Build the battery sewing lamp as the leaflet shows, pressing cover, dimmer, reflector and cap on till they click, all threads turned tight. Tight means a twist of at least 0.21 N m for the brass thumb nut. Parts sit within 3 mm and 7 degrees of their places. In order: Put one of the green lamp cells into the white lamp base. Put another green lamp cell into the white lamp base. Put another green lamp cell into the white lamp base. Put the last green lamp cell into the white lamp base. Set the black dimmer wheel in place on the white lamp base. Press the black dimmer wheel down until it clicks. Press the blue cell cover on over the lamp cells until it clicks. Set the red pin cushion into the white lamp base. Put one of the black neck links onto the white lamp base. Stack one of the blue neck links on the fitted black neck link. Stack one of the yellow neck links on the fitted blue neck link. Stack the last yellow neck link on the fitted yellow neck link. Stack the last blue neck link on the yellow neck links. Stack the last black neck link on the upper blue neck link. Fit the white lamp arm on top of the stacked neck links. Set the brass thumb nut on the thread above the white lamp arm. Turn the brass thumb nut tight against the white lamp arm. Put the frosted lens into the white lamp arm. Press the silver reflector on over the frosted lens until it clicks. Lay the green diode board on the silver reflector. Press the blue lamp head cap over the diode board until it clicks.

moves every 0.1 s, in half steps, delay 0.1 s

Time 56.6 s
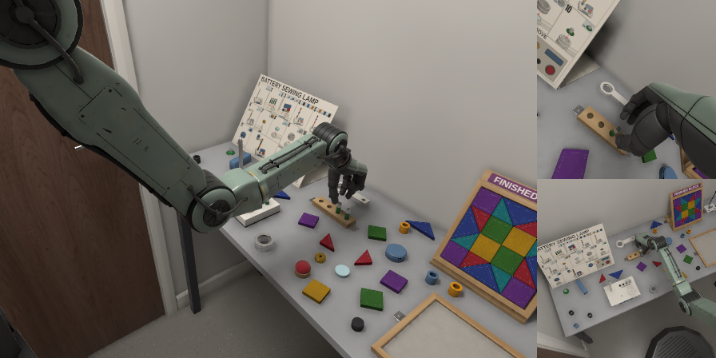C533 R557653468500600500573500569031t519531648i531581650m508581650r487548580e471602391

R498514501t500503501i500495500m500495500
R497526503i500495500m500495500
R498530501t500504500i500495500m500495500
R498526501t500505500i500495500m500495500
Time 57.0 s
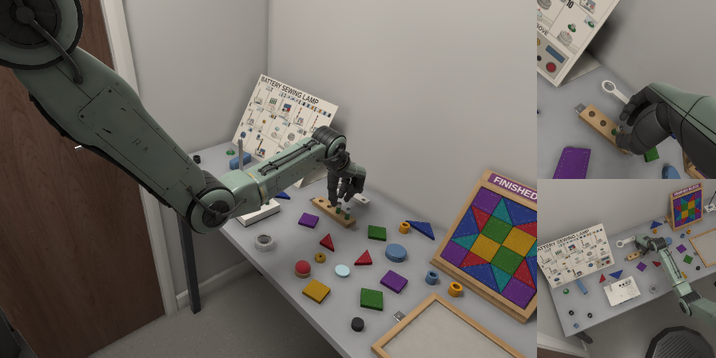C533 R556656468499600500573500569025t519533649i531577650m508577650r487548580e470603391

R500522500t500505500i500495500m500495500
R500518500t500505500i500494500m500495500
R500510500t500505500i500494500m500495500
Rt500505500
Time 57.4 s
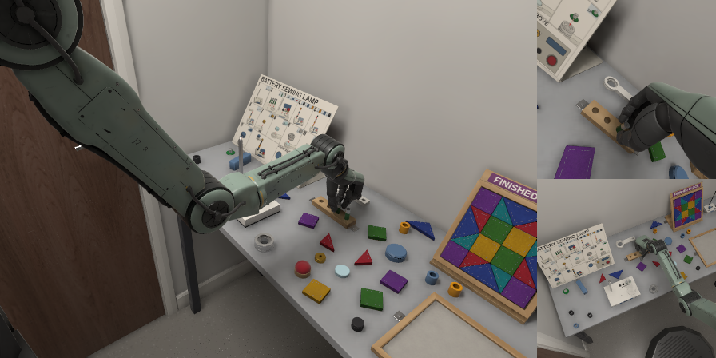C533 R556661468500600500573500569014t519538649i531571650m508571650r487548580e470603390

Rt500505500
Rt500503499i500498499m500499499
Rt501507497i499496498m500496498r500500497
Rt501510496i499494497m499494497r500500496
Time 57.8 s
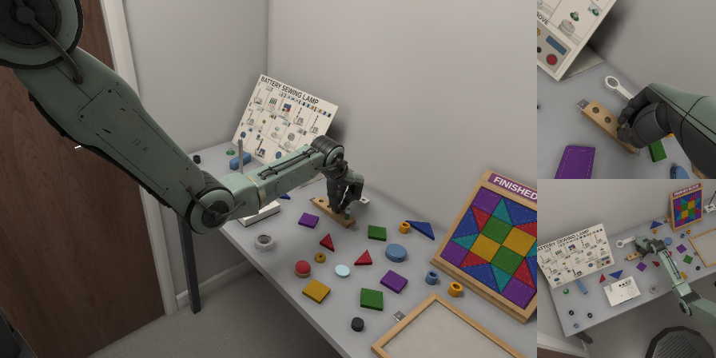C533 R556662468500600500573500569007t519542649i531568650m508568650r487548580e470603390

hold
Rt501510497i499494498r500500496
hold
Rr500500497
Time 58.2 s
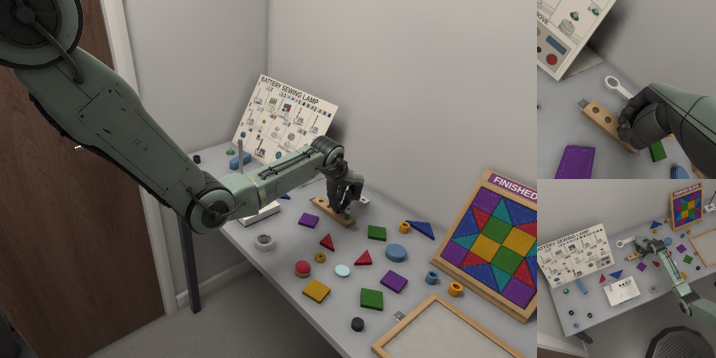C533 R556662468500600500573500569003t519544648i531567649m507566649r487548575e470603390

Ri498493498r500501497
R500496500
R500474500r500501497
R493454502500498500500
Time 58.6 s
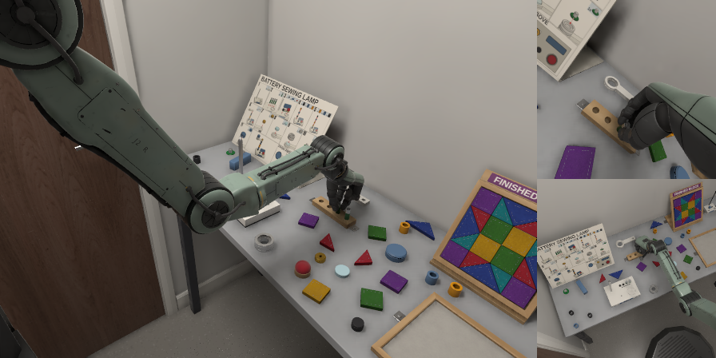C533 R556661468500600500573500569003t519544648i531567650m507566649r487549571e470603390

R459456515500490500500r500501497
R424470527500484500500
R403484534498480500500
R394492538500478500500r500502499
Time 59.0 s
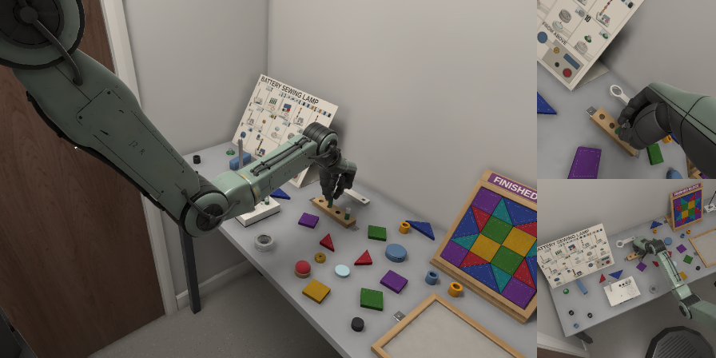C533 R547653471500600500568500573003t519544648i531567650m507566649r487550568e466605390

R392494538500476502500
R395494536500476502500
R395494536500478502500
R394496530500478502500
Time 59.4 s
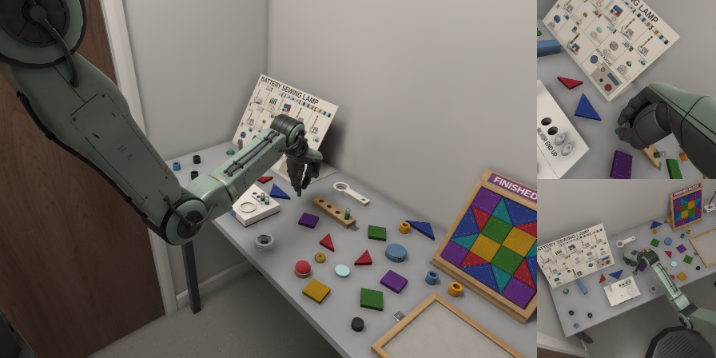C533 R524651480501600500554500584003t519544648i531567650m507566649r487552567e456609388

R396496514502478500500
R404498496501480502500
R431510490500486502500
R461522491500492502500
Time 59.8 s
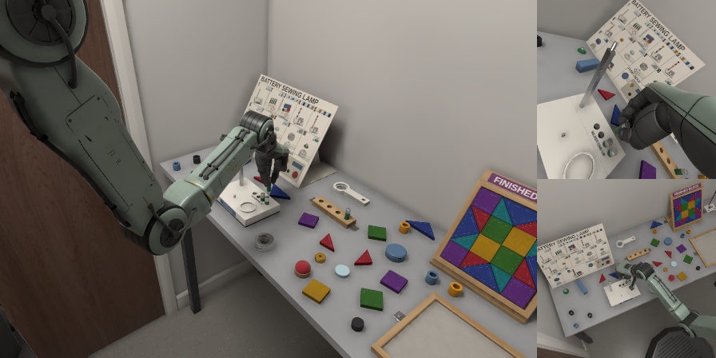C533 R499650483501600500538500592003t519544648i531567650m507566649r487552567e445612382

R485520494
hold
hold
hold
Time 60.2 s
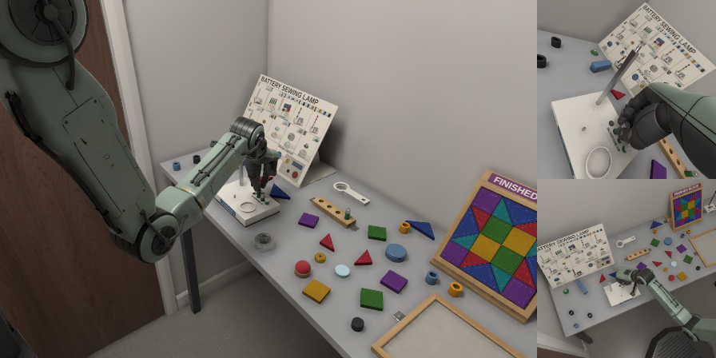C533 R496653482500600500536500593003t519544648i531567650m507566649r487552567e444613380

R500504500501500504500
R503510503502500509500
R503516503501500506500
R502522500
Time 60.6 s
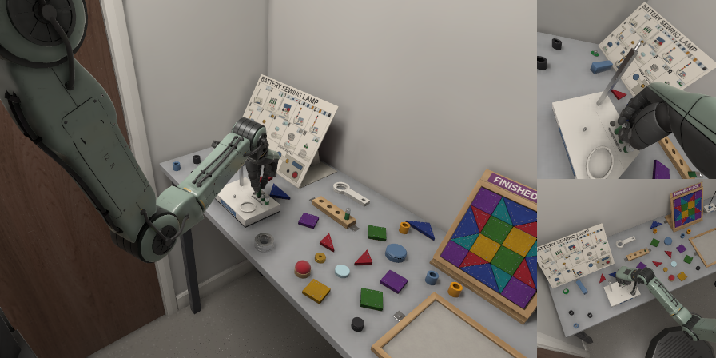C533 R496654482497600501536501593003t519544648i531567650m507566649r487552567e445613381

R500528500
R500528500
R500518500
hold
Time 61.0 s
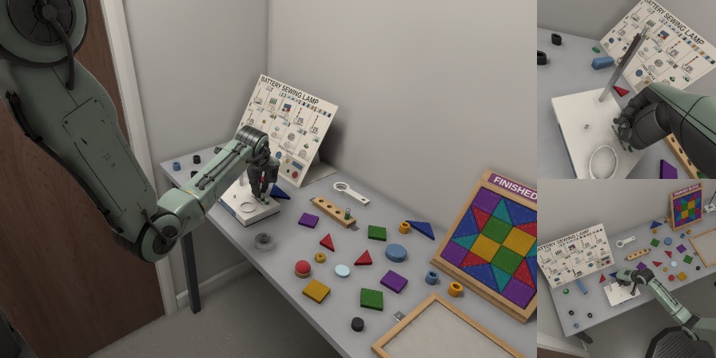C533 R496660482496600500536501593003t519544648i531567650m507566649r487552567e445613381

Rt502509497i498492497m500497499
hold
Rt502507498i499494498m500498499
Rt500502499i500498499m500499499
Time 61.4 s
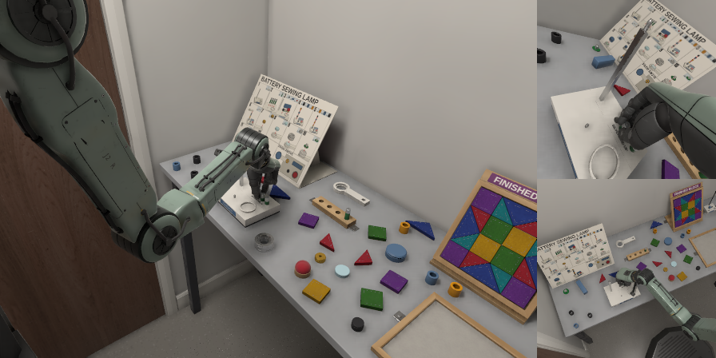C533 R496661482496600501536501593003t519544648i531566650m507566649r487552567e445613381

R500502500t500499500i500501500m500501500
hold
R500502500i500501500m500501500
Rt500499500i500501500m500501500
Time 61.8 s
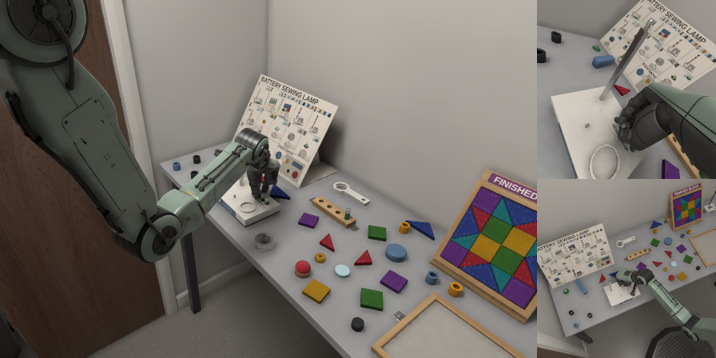C533 R496661482496600501536501593006t519543648i531568650m507567649r487552567e445613381

R500498500t500497500i500503500m500504500
R500496500t500492500i500510500m500509500r500498503
R500488500t501489501i499513500m500513501r500497507
R500468498r500497508
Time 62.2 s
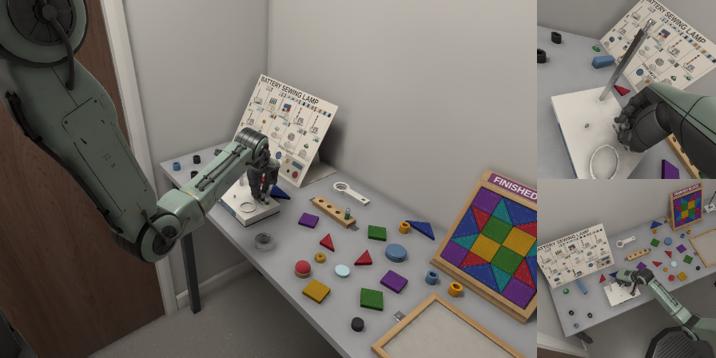C533 R496661482496600500536501593017t519538648i531574650m507573649r487551569e445613381

R507450498500502500500t501496501i500504500m501505501r500498508
R540452487500510500500t500499500r500499506
R576466475498516500500
R600482468499522498500
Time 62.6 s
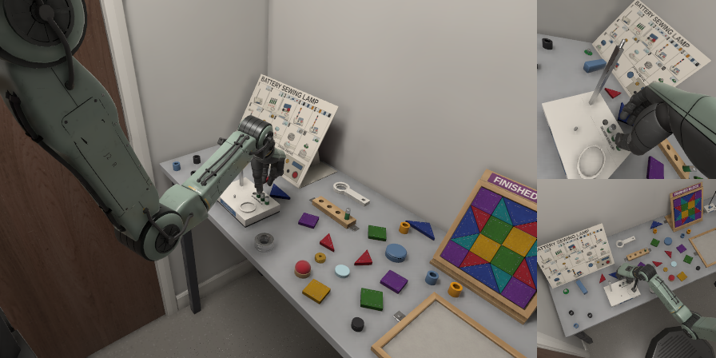C533 R505650479496600501543501590030t520532649i531581650m508581650r487548579e448612382

R614494463499526498500
R618498462499526498500
R616498462499526498500
R616498464499528498500
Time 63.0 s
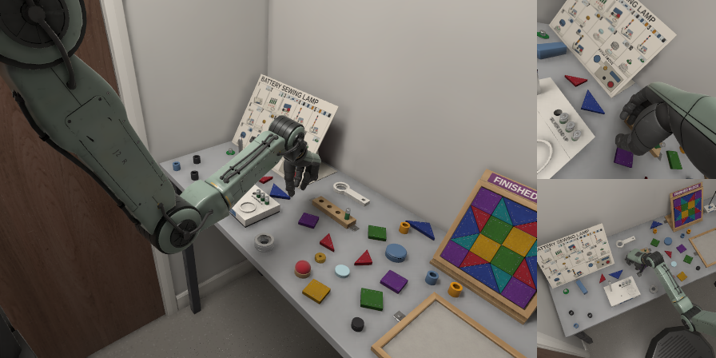C533 R527650472497600501558501582030t519532649i531581650m508581650r487548579e455610384

R616498464499528496500
R616498462499526496500
R609500464499524496500
R580514474499520496500
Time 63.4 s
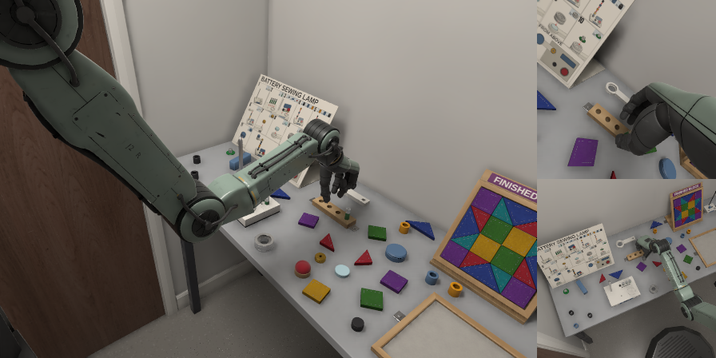C533 R553649464498600500573501568030t519531649i531581650m508581650r487548579e466606387

R544524486499512498500
R515518495
hold
R500502500500500498500
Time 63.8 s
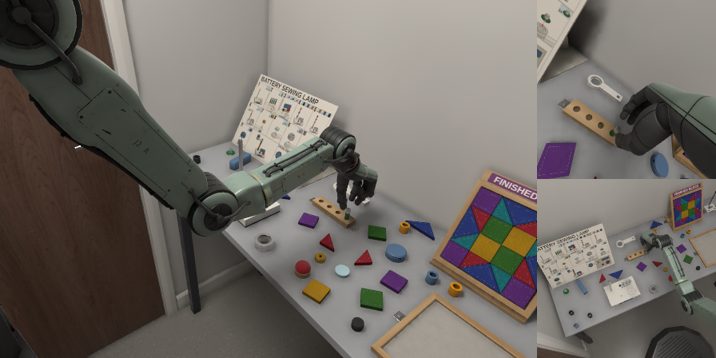C533 R562653461499600500578501563030t519531649i531581650m508581650r487548579e472602389

hold
R500502500t500502500i500498500m500498500
R498512501t500505500i500495500m500495500
R498526501m500495500
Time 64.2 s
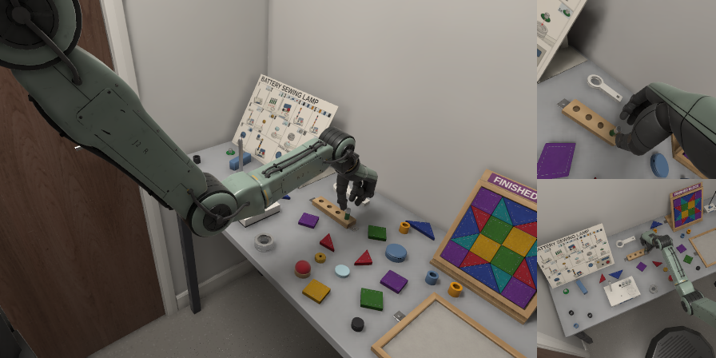C533 R562653461500600500578500562028t519532649i531580650m508580650r487548579e472603388

R498530501t500504500i500495500m500494500
R500526502t500504500i500495500m500494500
R500524502t500504500i500495500m500494500
R500518500t500504500i500495500m500494500
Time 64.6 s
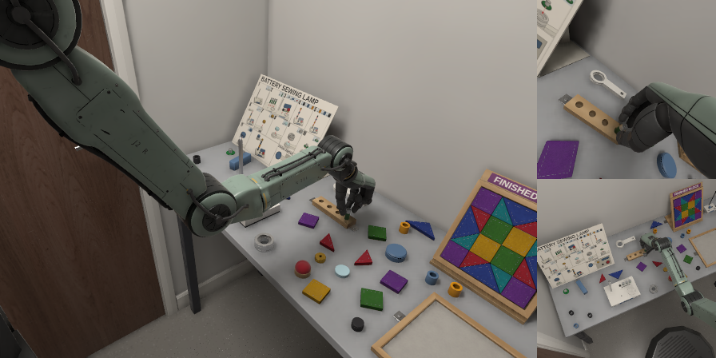C533 R562660461499600500578500563016t520538649i531573650m508572650r487548579e472603388

R500510500500500498500t500504500i500495500
Rt500504500
Rt500504500
Rt500503499i499498499m500497499
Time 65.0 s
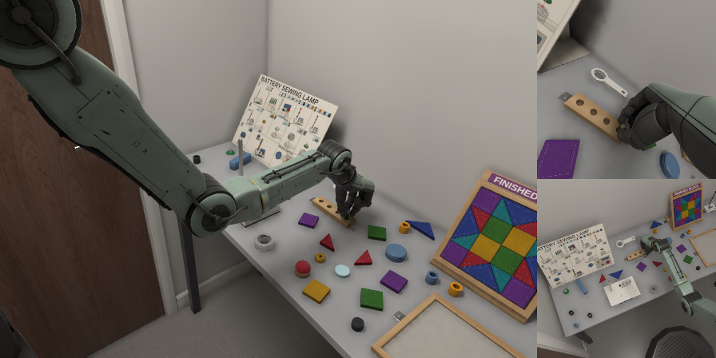C533 R562661461500600500578500563007t520542649i531569650m508568650r487548579e471603388

Rt501507497i499496498m499495497r500500497
Rt501510496i498494498m499493497r500500496
Ri499495498
Rt501510497i499494498r500500496
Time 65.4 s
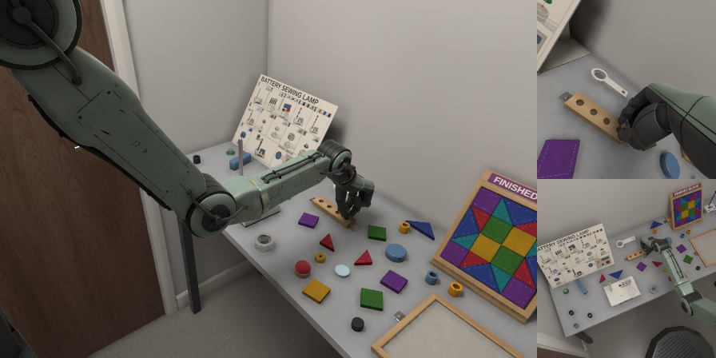C533 R562662461500600500578500563004t520544648i531568650m508565649r487548576e471603388

hold
Rr500500497
Rt500510497r500501497
R498494500
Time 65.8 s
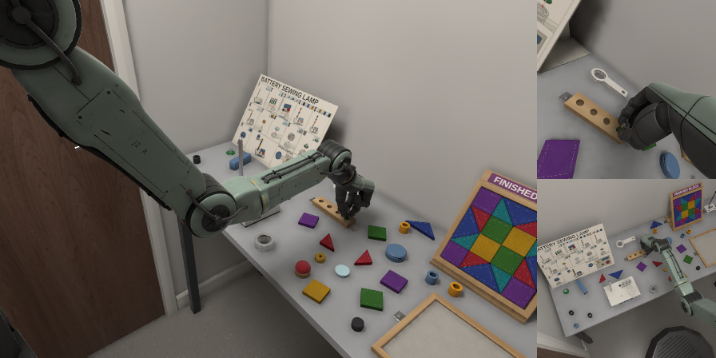C533 R562662461500600500578500563003t520544648i531568650m508564649r487548572e471603388

R498470501r500501497
R488448507500498500500
R450456527500488500500i498493498r500501498
R410476550500478500500
